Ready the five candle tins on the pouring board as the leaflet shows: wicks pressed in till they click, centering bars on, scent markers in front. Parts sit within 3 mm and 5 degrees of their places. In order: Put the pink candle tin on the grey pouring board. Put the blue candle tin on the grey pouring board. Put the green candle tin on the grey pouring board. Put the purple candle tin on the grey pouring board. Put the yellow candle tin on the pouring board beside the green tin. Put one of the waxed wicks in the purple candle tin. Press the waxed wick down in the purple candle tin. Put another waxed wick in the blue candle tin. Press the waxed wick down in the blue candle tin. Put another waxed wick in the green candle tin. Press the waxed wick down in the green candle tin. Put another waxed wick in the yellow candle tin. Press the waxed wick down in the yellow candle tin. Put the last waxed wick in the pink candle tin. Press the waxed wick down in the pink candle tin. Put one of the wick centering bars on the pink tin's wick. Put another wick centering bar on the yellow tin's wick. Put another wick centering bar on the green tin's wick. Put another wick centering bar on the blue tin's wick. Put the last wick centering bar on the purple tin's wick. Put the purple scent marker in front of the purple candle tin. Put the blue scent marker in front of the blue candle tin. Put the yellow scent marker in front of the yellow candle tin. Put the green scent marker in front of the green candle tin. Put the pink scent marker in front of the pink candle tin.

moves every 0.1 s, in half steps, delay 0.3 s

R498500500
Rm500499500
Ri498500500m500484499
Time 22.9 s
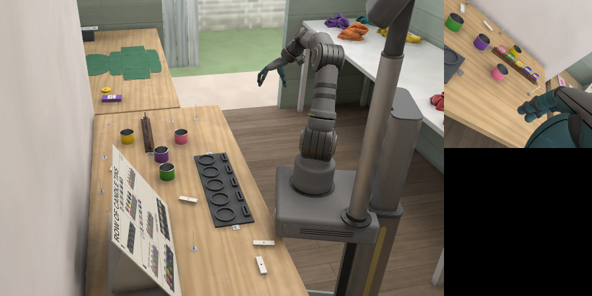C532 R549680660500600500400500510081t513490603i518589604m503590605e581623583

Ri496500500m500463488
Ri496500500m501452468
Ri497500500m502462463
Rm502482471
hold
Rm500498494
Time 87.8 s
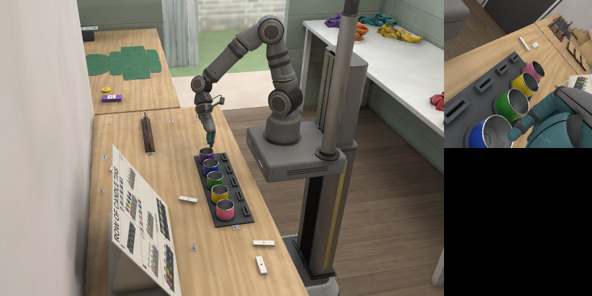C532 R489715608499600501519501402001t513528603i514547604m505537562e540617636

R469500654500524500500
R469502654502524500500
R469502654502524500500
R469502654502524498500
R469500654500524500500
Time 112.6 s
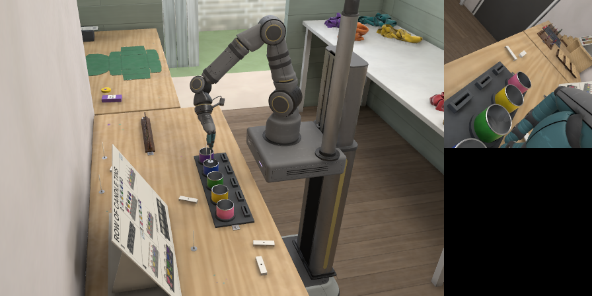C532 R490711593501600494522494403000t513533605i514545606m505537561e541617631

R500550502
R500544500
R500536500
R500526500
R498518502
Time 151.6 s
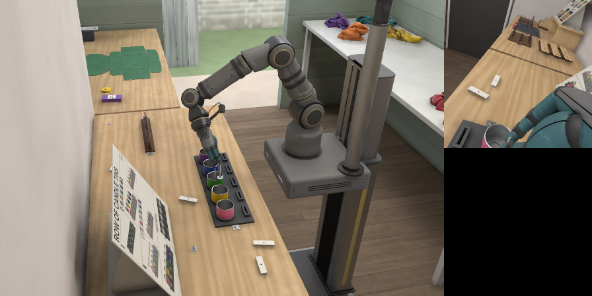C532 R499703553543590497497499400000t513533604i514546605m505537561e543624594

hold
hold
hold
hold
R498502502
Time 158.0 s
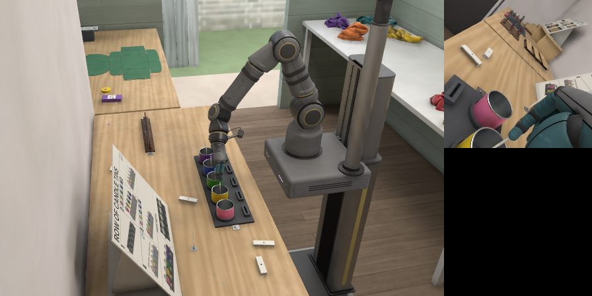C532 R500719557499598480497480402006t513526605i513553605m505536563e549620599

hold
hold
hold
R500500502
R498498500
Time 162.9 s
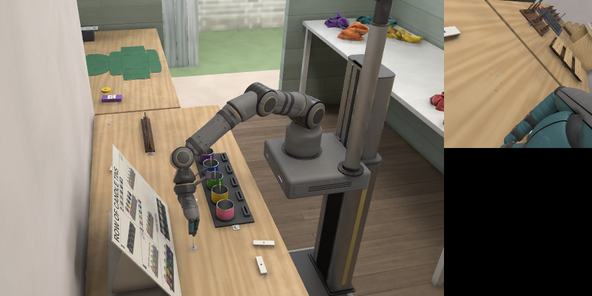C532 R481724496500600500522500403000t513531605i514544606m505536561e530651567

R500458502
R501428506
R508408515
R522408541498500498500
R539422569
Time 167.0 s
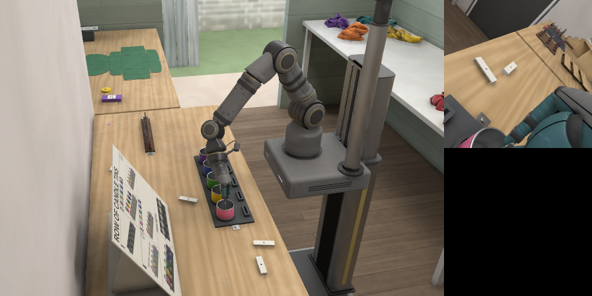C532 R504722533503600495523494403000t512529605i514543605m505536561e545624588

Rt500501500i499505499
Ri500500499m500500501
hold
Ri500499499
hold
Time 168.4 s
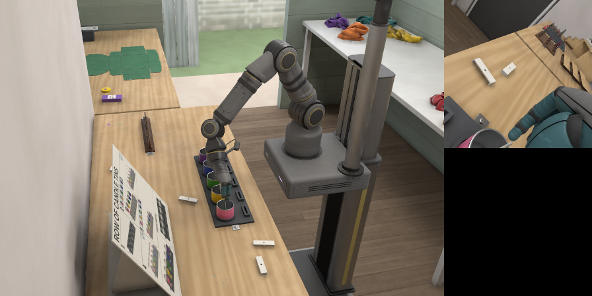C532 R504720533503600495523494403006t512526605i513552605m505536562e546624588

R495496526478500498500
hold
hold
hold
hold
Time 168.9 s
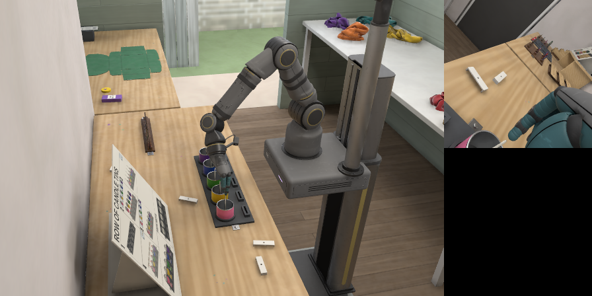C532 R504717537504598482523482404006t512526605i513552605m505536562e546623592

hold
R498502502
R498504500
R498506500
R500508500
R500510502498500500500
R500514502
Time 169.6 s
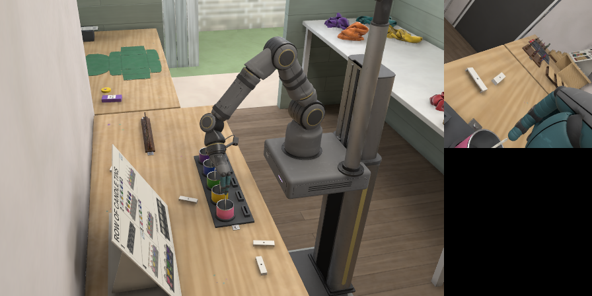C532 R503718537505598482522481404006t512526605i513552605m505536562e545623592

R500518502
R500518502
R500518502
hold
R500508500
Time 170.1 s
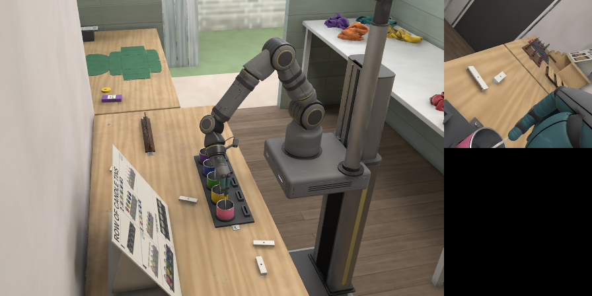C532 R504719537504598481522480405006t512526605i513552605m505536562e544624592

R500500500i500500501
R500492500
R500484500
R500484500
hold
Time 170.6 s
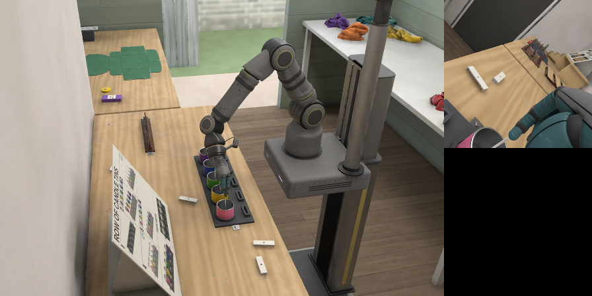C532 R504719537505598481522480405006t512526605i513553606m505536562e544624592

hold
hold
hold
R503484490t500499500i500501500
R511470477502500500500t500493500i500507500
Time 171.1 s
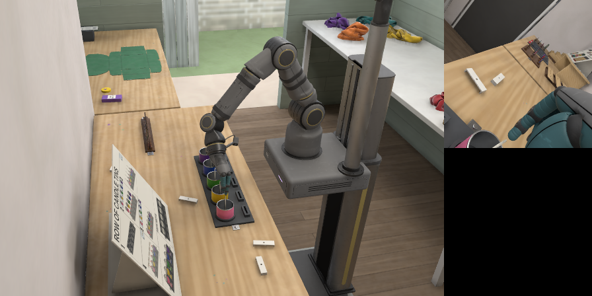C532 R504717537505598481522481405006t512526605i513553606m505536562e545623592

R524466446504502500500t500488500i500512500
R539472418508502501500t501483500i500517500
R552484393510502503500t501481500i500518500
R557492379512502503500t500481499i500519499
R562496372512502503500t500482499i500517499
R563498368512502503500
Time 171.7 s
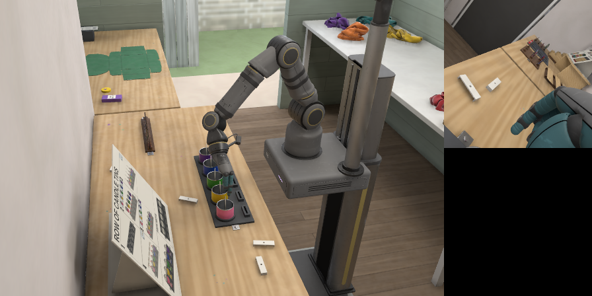C532 R508712527504599484522484404030t513510605i513569606m505536562e549621590

R563496368512502503500
R563498368512504503500
R563498368512504503500
R562506370512504503500
R557532383510502503500e515544415
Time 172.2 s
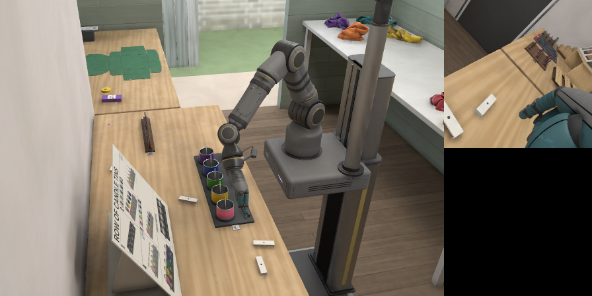C532 R518712505502600492521492403056t513492604i513586605m505536562e551624581

R547562404508502503500
R533592437
R518610466
R505608488
R500590498
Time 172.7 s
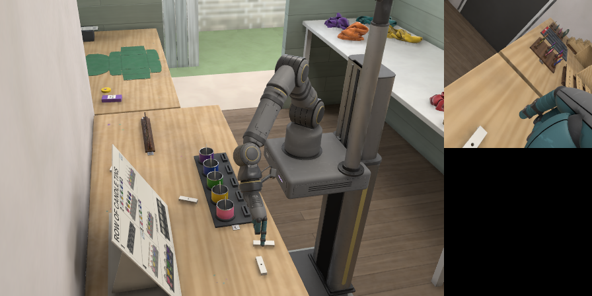C532 R529717483501600500520500402057t513492604i513586605m505536562e553632566

R498560502
hold
hold
R500504502
hold
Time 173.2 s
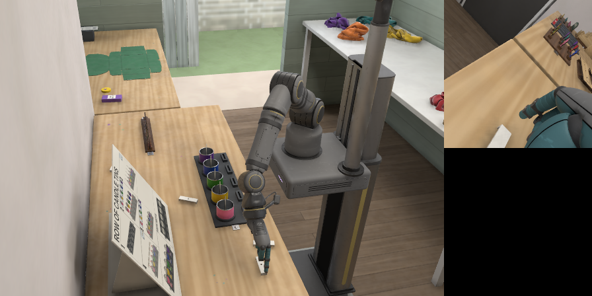C532 R530735479500600500519500402057t513492604i513586605m505536562e547640561

hold
R500504502t500502500i500498500
R500510500t500503501m500500499
R500516500t500502500m500501500
R500518500
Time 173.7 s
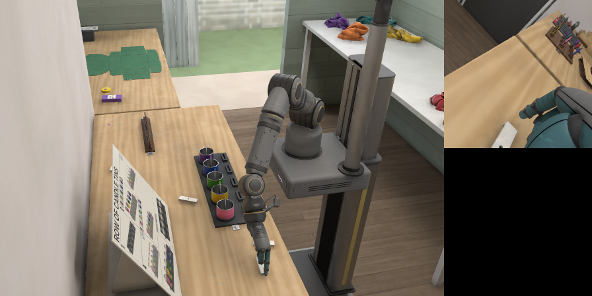C532 R530736480500600500519500402055t513493604i513585605m505536562e547640561

R500516502m500500501
R500512502
R500508502
hold
hold
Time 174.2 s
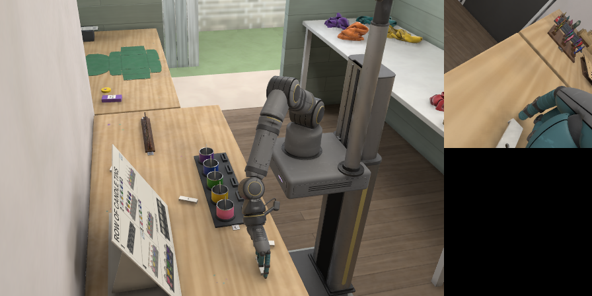C532 R530739479500600500519500402053t513495604i513584605m505537563e546642560

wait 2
Rt500506500i500493500
hold
Rt500506500i500494500
Rt500505500i500494500
Rt500506500i500493500
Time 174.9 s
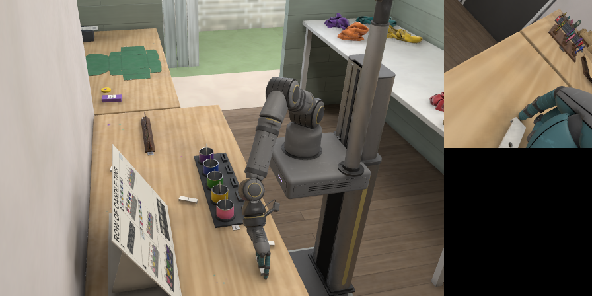C532 R531739479500600500519500402046t513499604i513579605m505537563e546642560

Rt500503500i500498500
Rt500505501i500495501m500500499
Rt500509501i500491501m500500497
Rt500513500i501487500
Rm500500497
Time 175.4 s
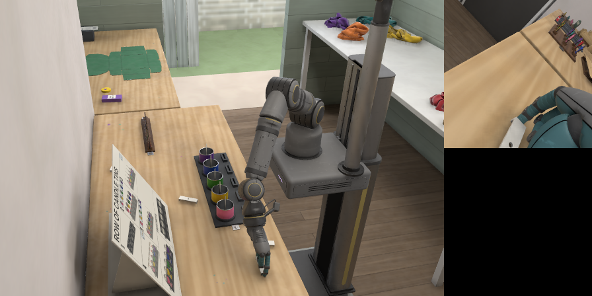C532 R531739479500600500519500402041t513502604i513576605m505537563e546642560

R498494502m500500497
R498478502
R500454502m500500497
R500422502
R500394504
R493376513t501512500i500488500m500500498
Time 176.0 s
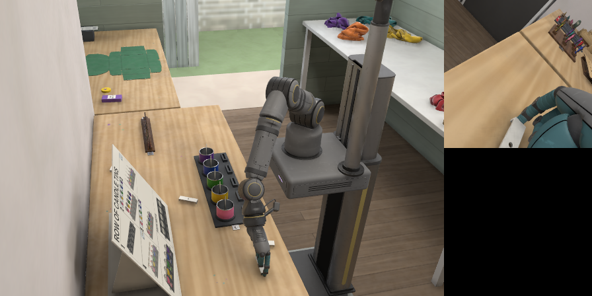C532 R530738479500600500519500402040t512503604i513575605m505537558e546641561

R485374529
R469398561
R454430592500498500500m500500498e513448566
R441462616e505456567
R436482628
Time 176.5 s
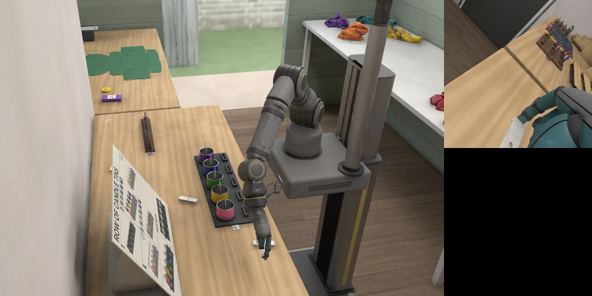C532 R529719481500600500519500402040t513503604i513575605m505537555e553631568

R433494632500496500500
R433498634m500501499
R433500636
R433502634
R436508630502498498500
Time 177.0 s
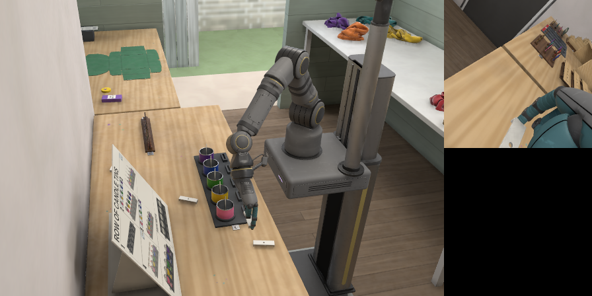C532 R518712505500600499521499402040t513503604i513575605m506537553e553623580

R441516622
R451530595
R467542567
R482536536500498500500
hold
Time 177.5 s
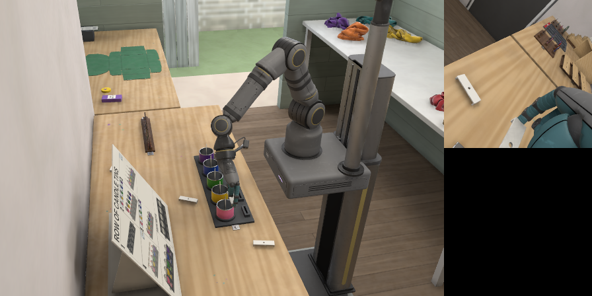C532 R506714528500600500522500402041t513503604i513575605m505538553e551621588

R497510508
hold
hold
hold
R500500502
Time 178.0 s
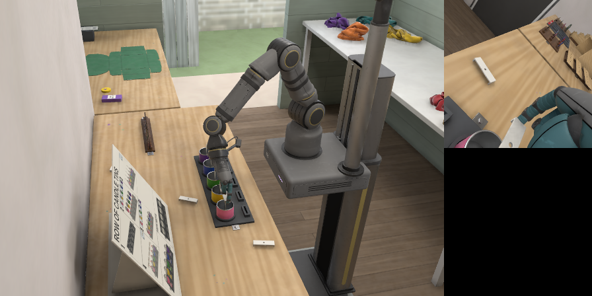C532 R504718533500600500523500403041t513503604i513575605m505538553e548623588

R500502502
R500506502
R500512502
R500520502
R500530502
R500536502
R498538502
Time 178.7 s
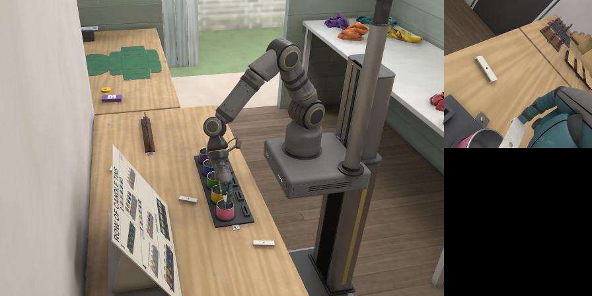C532 R504721533500600500523500403041t513503604i513575605m505538553e547623588

R498534500
R500528500
R500518500
hold
hold
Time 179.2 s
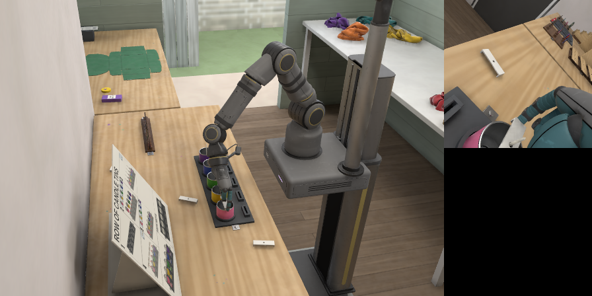C532 R504727533500600500523500403041t513503604i513575605m505538553e544625586

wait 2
Rt500506500i500494500
Rt500499500i500499500
Ri500501500
Rt500499500i500502500
Rt500498500i500502500
Rt500498500i500503500
Rt500496500i500505500m500499504
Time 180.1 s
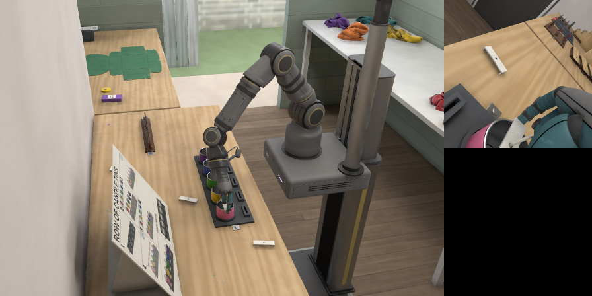C532 R504728533500600500523500403045t513500604i512577605m505538553e543626586

Rt500498500i500504500m500500505
Rm500500505
Rm500500505
Rm500500504
Rm500499504
R498492502
R498476502
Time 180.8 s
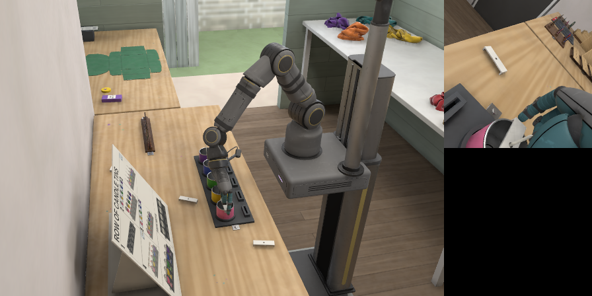C532 R504728533500600500523500403049t513498604i512581605m505537559e543626586

R502450498
R507422493
R516414486500492500500
R522426478500478500500
R529448471500464500500
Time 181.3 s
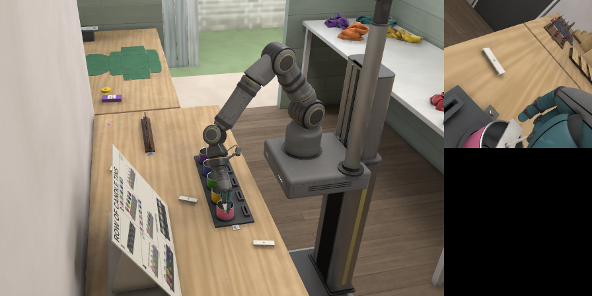C532 R504724533500600500523500403049t513498604i512581605m505536562e546624587

R534470465500454500500
R534484463500450500500
R536492462500448498500
R536498462500448498500e486518464
R536498462500446498500
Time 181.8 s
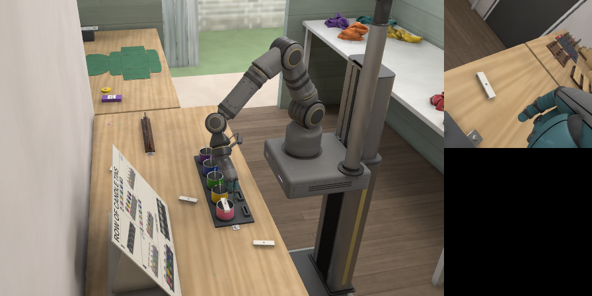C532 R509713528499600500539500408049t513498604i512581605m505536562e549622587

R536500462500446500500
R538500462500446500500
R538498462500448500500
R538498462500448500500
R536498462500448500500
